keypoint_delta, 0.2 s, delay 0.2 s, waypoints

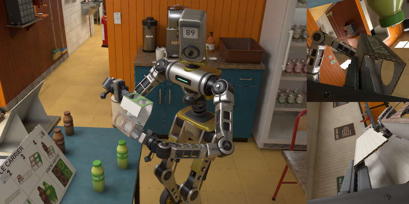R -111 610 1318, 61 0 -79, 3 100 2, 3. L -75 753 1225, -61 0 79, -65 -58 -50, 2. Base. Camera 1744, 0 44 90, 100 -1 0

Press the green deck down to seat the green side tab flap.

R505545503499505500504495504 L487489490508496506490503492 B500500500
